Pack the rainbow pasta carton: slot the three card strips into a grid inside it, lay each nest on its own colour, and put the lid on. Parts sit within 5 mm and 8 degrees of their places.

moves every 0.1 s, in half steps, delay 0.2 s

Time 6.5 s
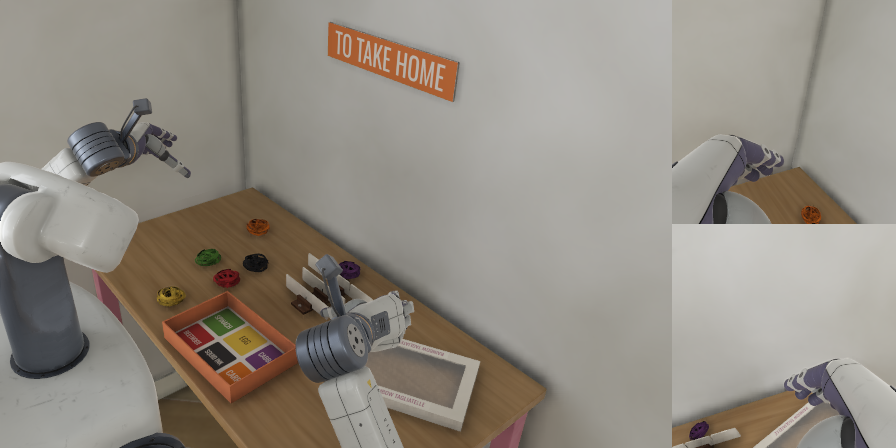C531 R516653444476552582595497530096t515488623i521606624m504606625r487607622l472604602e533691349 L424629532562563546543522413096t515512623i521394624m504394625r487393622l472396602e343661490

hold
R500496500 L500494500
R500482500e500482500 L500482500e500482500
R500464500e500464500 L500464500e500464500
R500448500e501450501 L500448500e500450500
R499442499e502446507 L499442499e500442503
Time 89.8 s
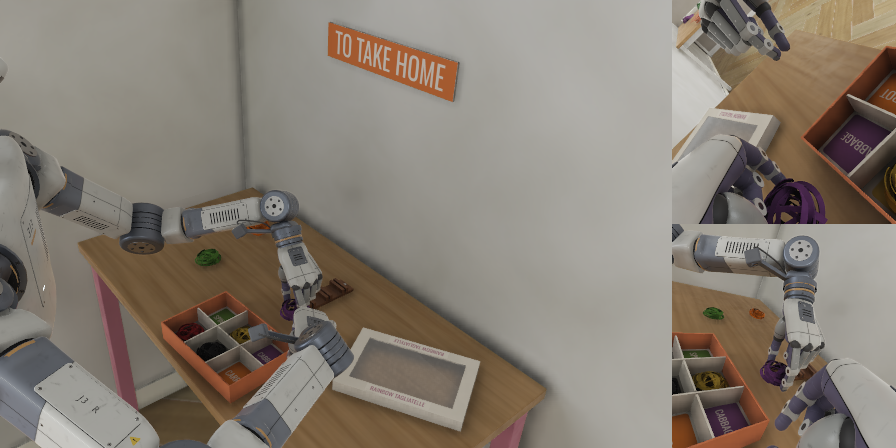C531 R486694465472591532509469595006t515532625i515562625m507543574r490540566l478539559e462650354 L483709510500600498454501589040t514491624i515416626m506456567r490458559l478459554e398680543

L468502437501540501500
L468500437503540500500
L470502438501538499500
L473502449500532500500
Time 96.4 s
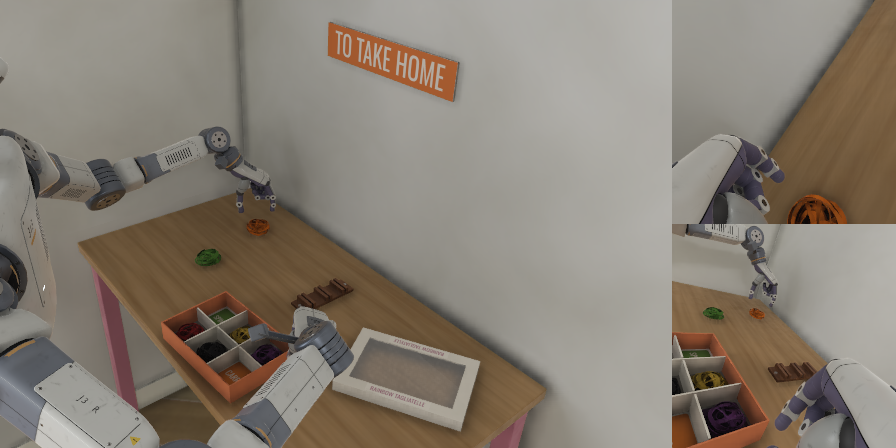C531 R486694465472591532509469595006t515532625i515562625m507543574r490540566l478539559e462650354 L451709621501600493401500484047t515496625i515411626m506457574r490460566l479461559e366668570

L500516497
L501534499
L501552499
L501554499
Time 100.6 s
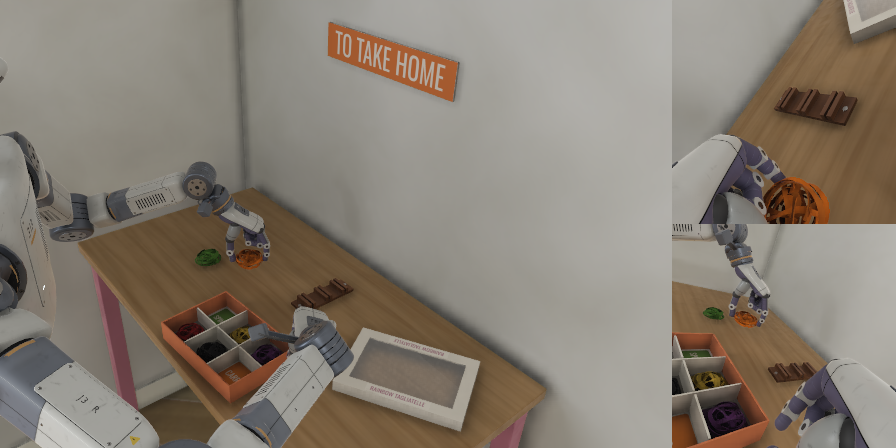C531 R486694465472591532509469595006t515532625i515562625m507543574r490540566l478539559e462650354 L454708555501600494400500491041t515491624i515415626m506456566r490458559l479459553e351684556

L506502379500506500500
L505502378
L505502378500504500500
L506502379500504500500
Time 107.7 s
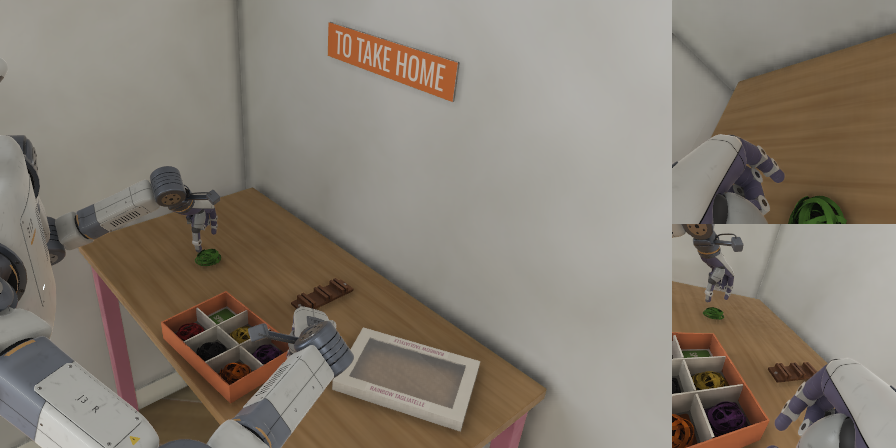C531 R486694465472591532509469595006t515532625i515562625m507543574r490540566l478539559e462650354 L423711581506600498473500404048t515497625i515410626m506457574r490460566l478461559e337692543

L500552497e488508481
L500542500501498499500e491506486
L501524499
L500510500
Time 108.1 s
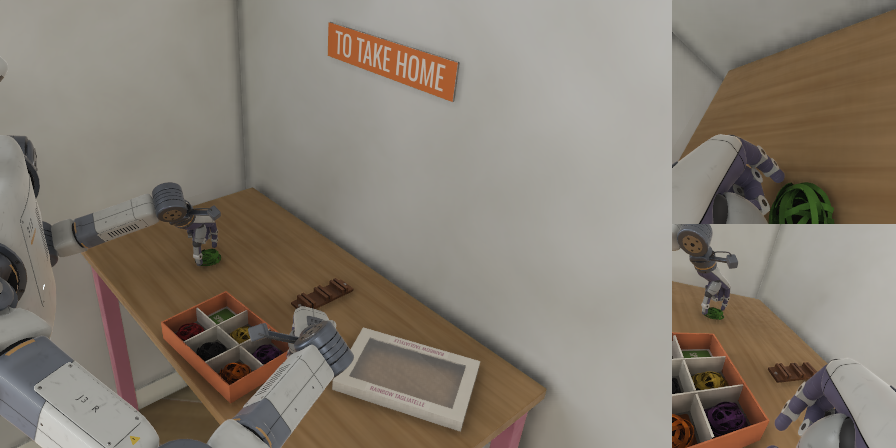C531 R486694465472591532509469595006t515532625i515562625m507543574r490540566l478539559e462650354 L423721581506600498473500404048t515497625i515410626m506457574r490460566l478461559e335693540

hold
Lt500496500i500504500
hold
Lt500496500i500504500
Lt500496500i500504500
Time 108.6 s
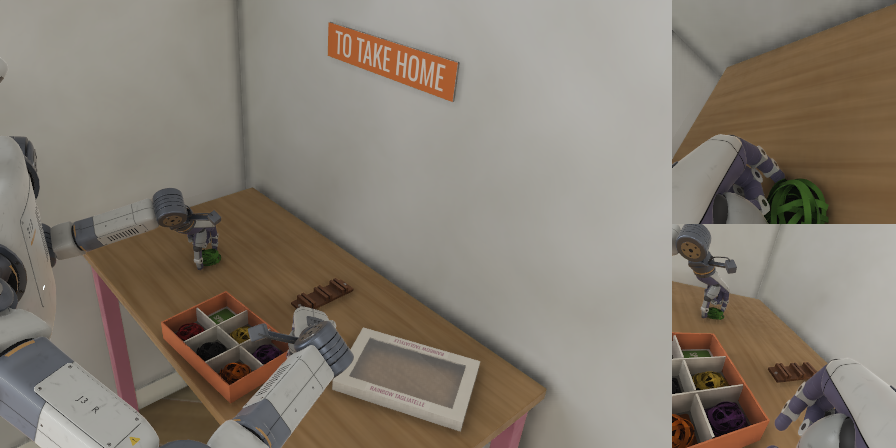C531 R486694465472591532509469595006t515532625i515562625m507543574r490540566l478539559e462650354 L423723581507600499474500403046t515496625i515412626m506457574r490460566l478461559e334694539

Lt500496500i500504500
Lt500496500i500504500
Lt500498500i500502500
Lt500495500i500505500m500500497r500500498l501500498
Lr500500497
Lt500494500i500506500m500500497r500500497l501500497
Li501506500m500500497r500500497
Lm500500497r500500497l500500498
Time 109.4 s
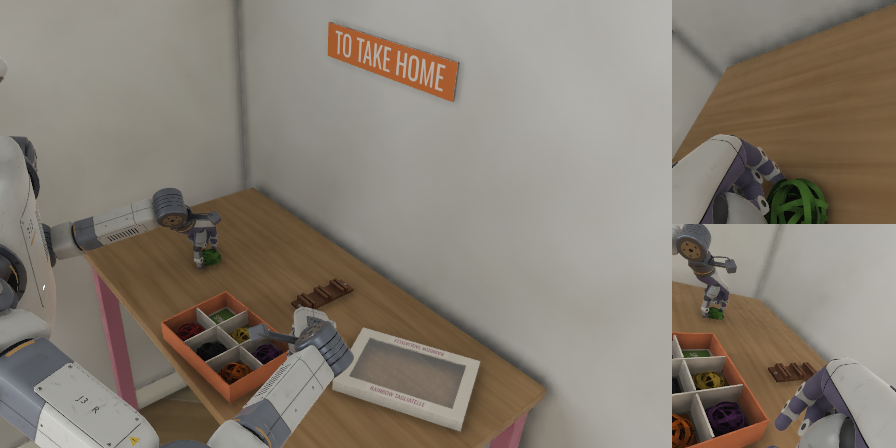C531 R486694465472591532509469595006t515532625i515562625m507543574r490540566l478539559e462650354 L423723581507600499474500403041t515493624i515416626m506457572r490460565l479461558e334694539

Lm500500497l500499498
hold
L500492500t500494500m500499498r500499498l500499499
L500478500
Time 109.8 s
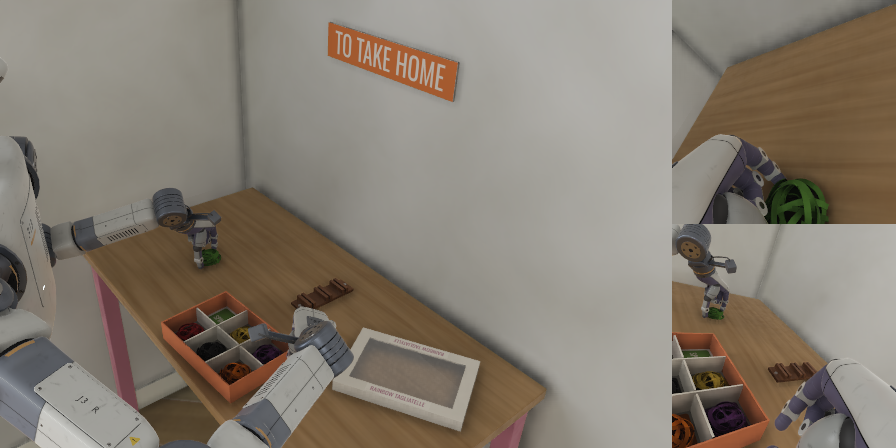C531 R486694465472591532509469595006t515532625i515562625m507543574r490540566l478539559e462650354 L423723581507600499474500403041t515492624i515417626m506457568r490460561l479460555e334694539

L501452501500502500500
L501426499t501494500r499499499
L506422484500510500500
L515444460500524500500
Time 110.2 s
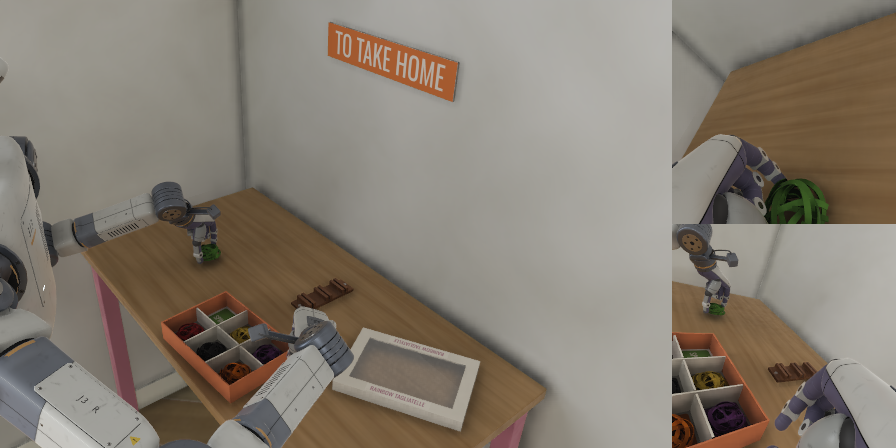C531 R486694465472591532509469595006t515532625i515562625m507543574r490540566l478539559e462650354 L423717581507600499473500404041t515492624i515417626m506456566r490459560l479459554e335693540

L521472441501536501500
L523490432501540501500
L522500431501542501500e488490508
L522504431501542501500
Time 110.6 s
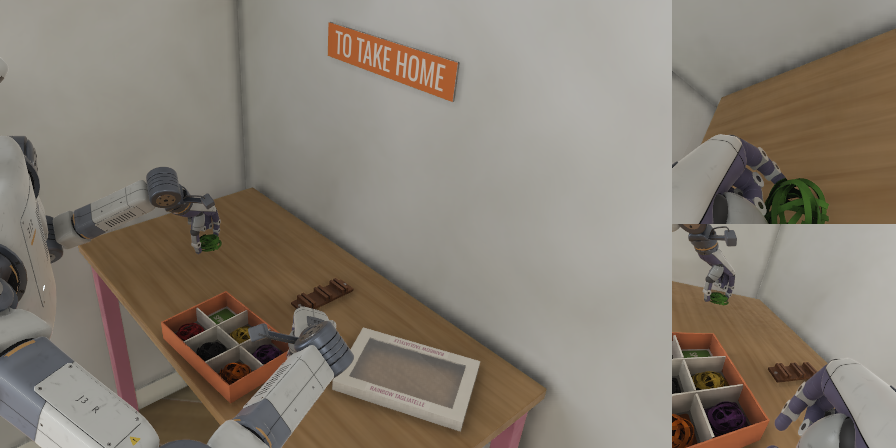C531 R486694465472591532509469595006t515532625i515562625m507543574r490540566l478539559e462650354 L426707572506600498458501409041t515492624i515417626m506456566r490459559l478459554e336691544

L523504432501542501500
L523504432501542501500
L523504432501542501500
L523502432501542501500
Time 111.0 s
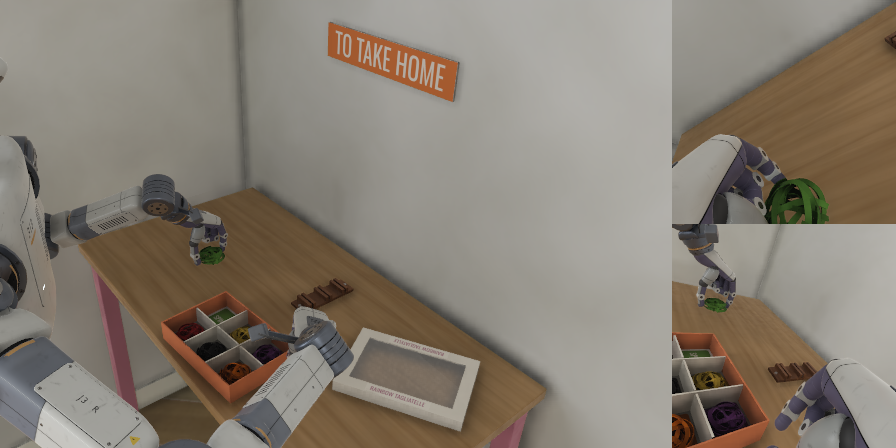C531 R486694465472591532509469595006t515532625i515562625m507543574r490540566l478539559e462650354 L430707559504600498434501425041t515492624i515417626m506456566r490459559l478459554e334690545

L523502432500540500500
L522502431500542500500
L522504431501542501500
L522502434501540501500
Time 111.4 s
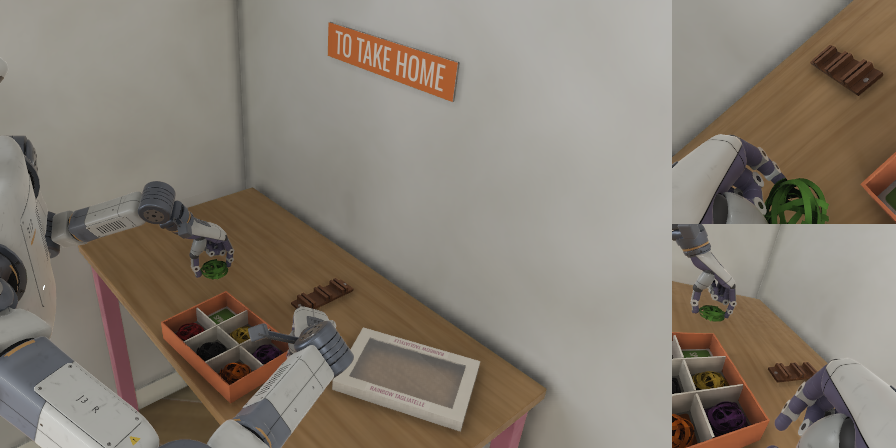C531 R486694465472591532509469595006t515532625i515562625m507543574r490540566l478539559e462650354 L435708545503600498415501447041t515492624i515417626m506456566r490459559l478459554e335689547

L523504432501540501500
L523502432500540500500
L522504434500540500500
L522502436501540501500
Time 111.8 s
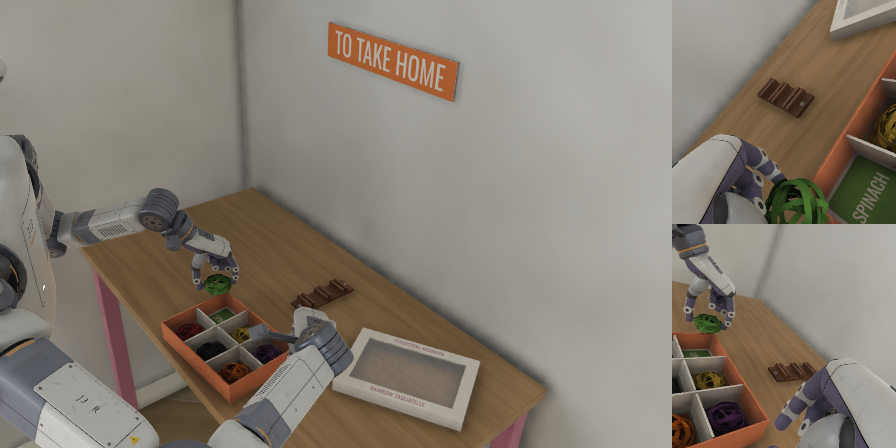C531 R486694465472591532509469595006t515532625i515562625m507543574r490540566l478539559e462650354 L439709532501600500404501473041t515492624i515417626m506456566r490459559l478459554e340689548

L518502444501534501500
L515500460500524500500
L507502477500514500500
hold
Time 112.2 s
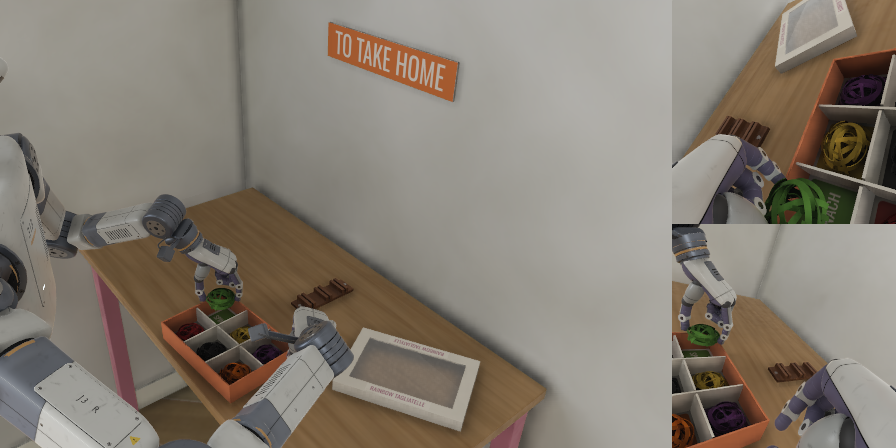C531 R486694465472591532509469595006t515532625i515562625m507543574r490540566l478539559e462650354 L443709520500600500400500497041t515492624i515417626m506456566r490459559l478459554e346690549

L500500497
hold
hold
L500502500501500501500
L500506500504502501500
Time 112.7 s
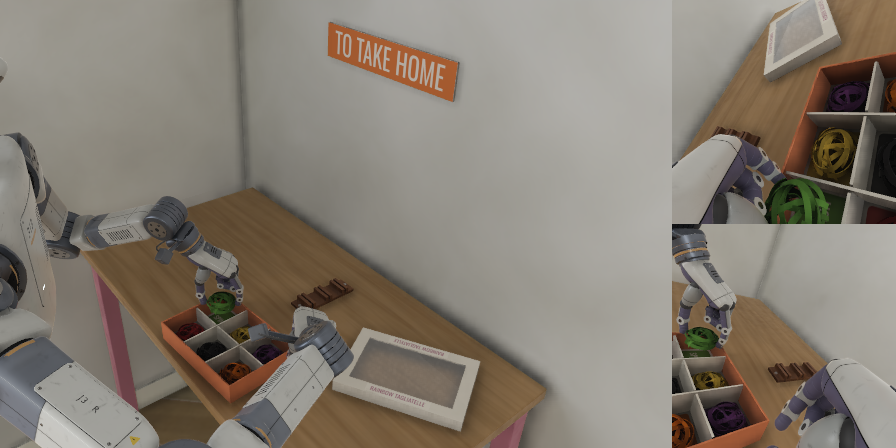C531 R486694465472591532509469595006t515532625i515562625m507543574r490540566l478539559e462650354 L444709518500600500400500501041t515492624i515417626m506456566r490459559l478459554e348690549

L500516500
L500524500503500500500
L497528500
L497526497501500499500
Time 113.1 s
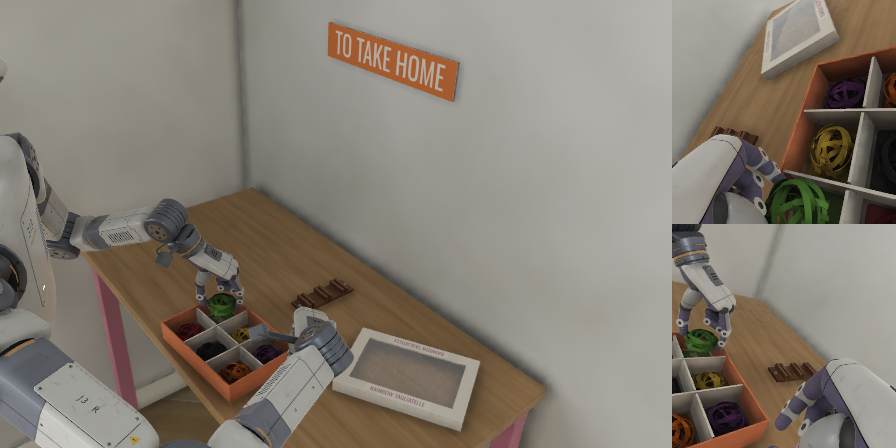C531 R486694465472591532509469595006t515532625i515562625m507543574r490540566l478539559e462650354 L444711518500600502400500502041t515492624i515417626m506456566r490459559l478459554e348690549

L496518496
L496514496
L499516499
L503526503
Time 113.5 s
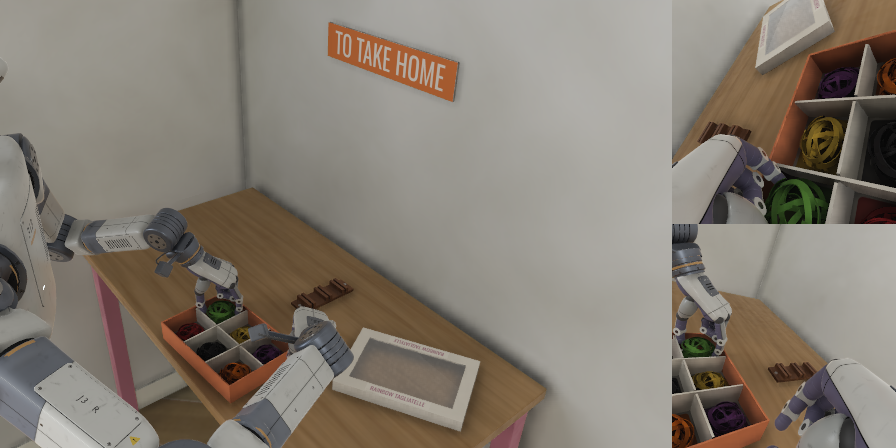C531 R486694465472591532509469595006t515532625i515562625m507543574r490540566l478539559e462650354 L443716518500600503400500502041t515492624i515417626m506456566r490459559l478459554e345691547

L504528504
L501522501
L500512500
hold
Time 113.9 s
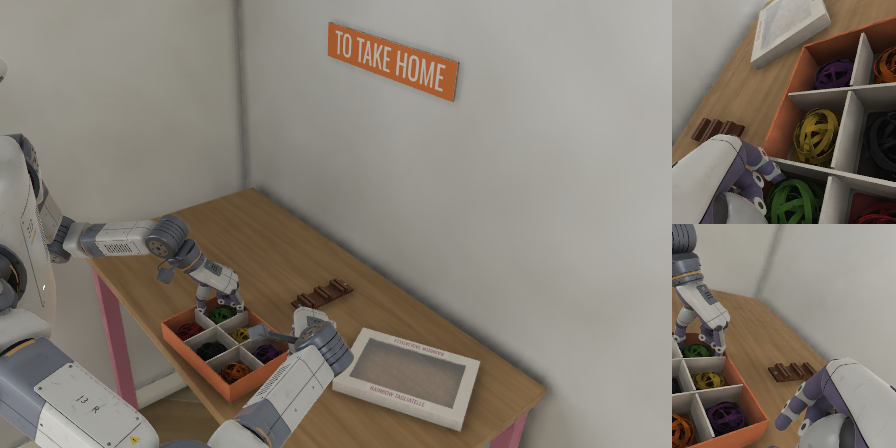C531 R486694465472591532509469595006t515532625i515562625m507543574r490540566l478539559e462650354 L443721518500600503400500502041t515492624i515417626m506456566r490459559l478459554e344691547

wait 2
Lt500497500i500503500
Lt499500500i500500501
L500496500t500502500i500498500
L500488500
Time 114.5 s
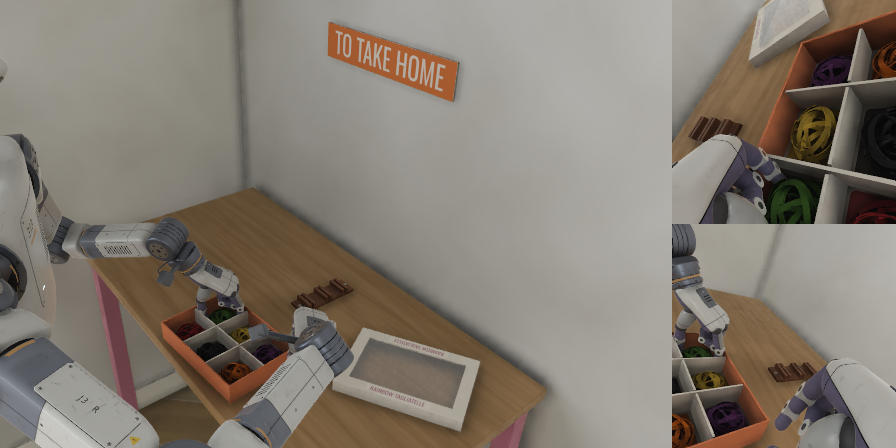C531 R486694465472591532509469595006t515532625i515562625m507543574r490540566l478539559e462650354 L443721518500600503400500502041t515492624i515417626m506456566r490459559l478459554e343691546

L500478500t500503500i500497499
L500472500t500503500i500497500
L500464500
L500454500t500501500i500498500m500500502r500500501l500500501
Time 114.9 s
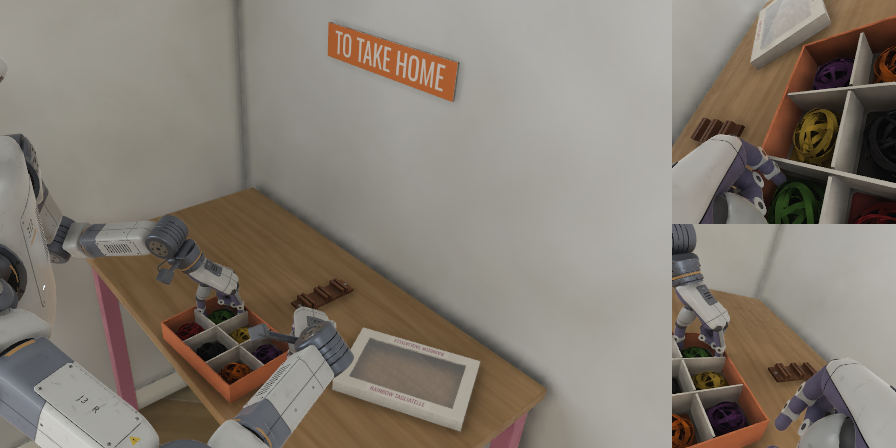C531 R486694465472591532509469595006t515532625i515562625m507543574r490540566l478539559e462650354 L443719518500600503400500502044t515494624i515414626m506456566r490459559l478459554e344691547

L500450500m500501504r500501504l500502503
L501456501m500501505r500501504l500501504
L500470500m500500505r500500504l501501503
Lr500500502
